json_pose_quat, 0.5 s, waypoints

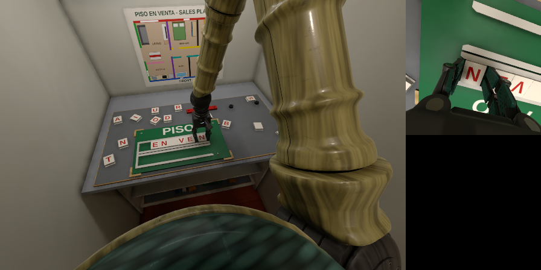R 614 -256 42, 0 -1 -100, 23 97 -1, 51. Head -25 48. Camera 122 -34 648, 61 -28 -74, -42 -91 0
{"arm": {"position": [0.614, -0.256, 0.042], "rotation": [0.001, -0.115, -0.993, 0.004], "gripper": 0.051}, "head": [-0.436, 0.839]}

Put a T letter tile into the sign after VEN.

{"arm": {"position": [0.614, -0.255, 0.053], "rotation": [0.001, -0.115, -0.993, 0.003]}}
